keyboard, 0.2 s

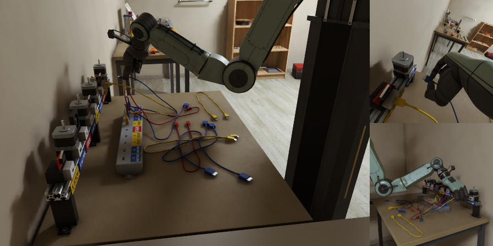R -236 333 1100, -33 94 -1, -8 -2 100, 5, tips 22 38 128, 25 70 131, 8 54 75, -14 52 68. Base. Camera 434, 0 43 90, 100 1 0

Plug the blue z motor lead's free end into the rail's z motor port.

> a17 s1 x5 thumb 0 3 -2 index 0 -2 -1
